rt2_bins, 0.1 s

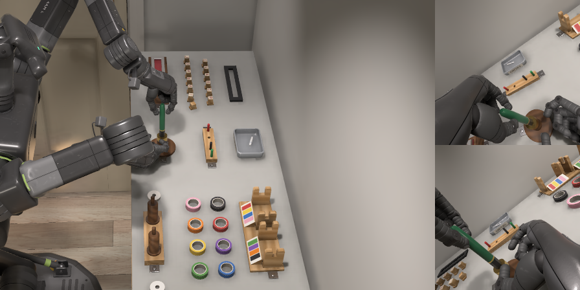R 428 121 68, 50 82 -26, 85 -52 0, 14, tips 17 26 106, 17 68 107, 6 43 74, -10 40 66, -21 39 60. L 444 150 145, 0 0 -100, -99 -14 0, 8, tips 15 -30 124, 16 -62 126, 6 -44 75, -10 -40 66, -22 -39 59. Base. Camera 407 -1275 1343, 10 73 -68, 99 -8 6

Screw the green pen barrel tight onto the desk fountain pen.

0 128 128 128 128 128 128 216 128 128 128 128 128 128 128 128 128 128 128 128 128 128 128 128 128 127 128 128 129 249 128 127 128 128 129 128 128 128 128 128 128 128 128 128 128 128 128 128
